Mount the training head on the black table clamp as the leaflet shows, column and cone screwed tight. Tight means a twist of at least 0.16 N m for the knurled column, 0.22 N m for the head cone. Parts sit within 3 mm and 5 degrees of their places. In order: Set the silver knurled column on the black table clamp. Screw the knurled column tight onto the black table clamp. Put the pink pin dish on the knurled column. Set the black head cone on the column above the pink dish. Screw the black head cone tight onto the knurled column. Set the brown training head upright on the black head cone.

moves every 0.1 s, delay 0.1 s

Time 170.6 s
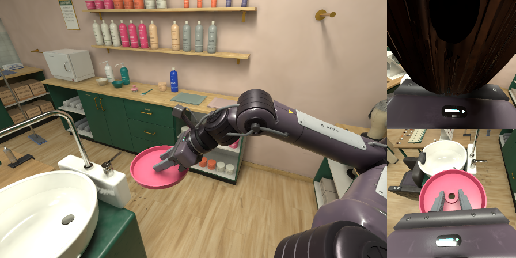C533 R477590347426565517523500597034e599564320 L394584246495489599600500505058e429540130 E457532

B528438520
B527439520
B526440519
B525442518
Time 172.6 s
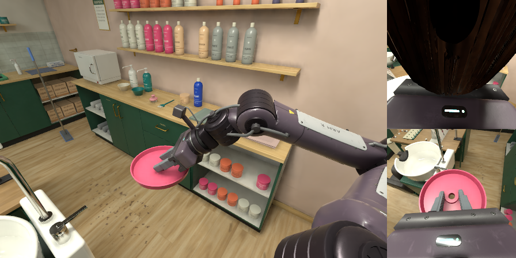C533 R477590346426565517523501597034e598564316 L394584245495489599600500505058e428540127 E457532

B503493502
hold
B501498502
B503494505
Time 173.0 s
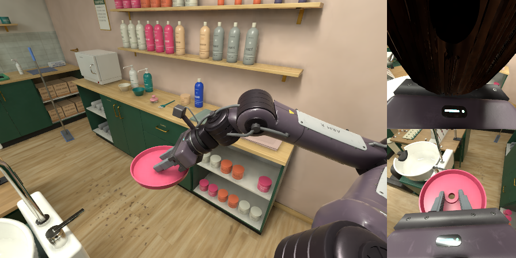C533 R477590346426565517523501597034e598564315 L394584245495489599600500505058e427540126 E457532

B505488509
B508481513
B510475517
B512471521
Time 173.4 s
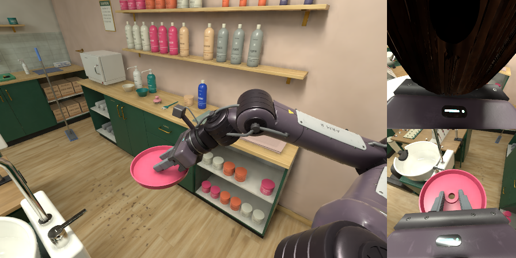C532 R477590347426565517523500597034e599564319 L395585246495489599600499505058e429540129 E457532

B515466525
B517461528
B519457531
B521454534
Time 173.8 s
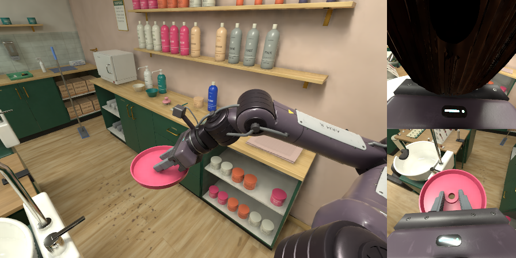C533 R477590347426565517523500597034e598564320 L394584246495489599600500505058e429540129 E457532

B523449537
B524446540
B526443542
B527441544
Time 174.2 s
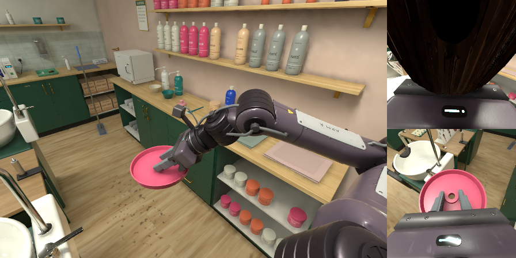C533 R477590347426565517523500597034e598564321 L394584246495489599600500505058e430540129 E457532

B528438545
B528437546
B529436547
B530436547
